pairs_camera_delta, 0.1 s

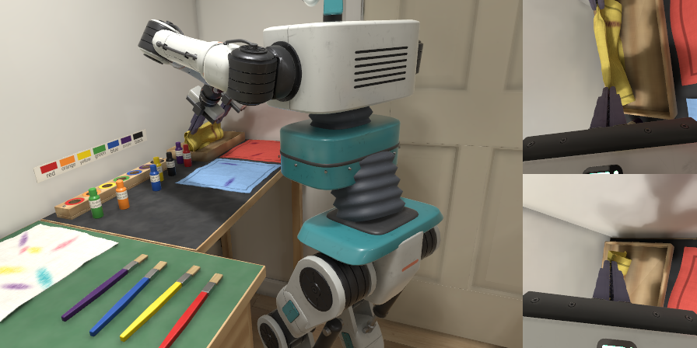R -178 -225 1503, -47 53 71, 71 70 -6, 3. L -251 -164 1346, -44 51 74, 71 70 -6, 2. Base. Camera 397, -5 -94 -34

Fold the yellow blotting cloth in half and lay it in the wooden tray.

R: position x=+8 y=+11 z=+0 rotation rx=-0.7 ry=+0.6 rz=-1.4 grip=-3 | L: position x=+9 y=+11 z=+1 rotation rx=-0.7 ry=+0.6 rz=-1.4 grip=-2 | base forward=+0 left=+0 turn_left=+0.0
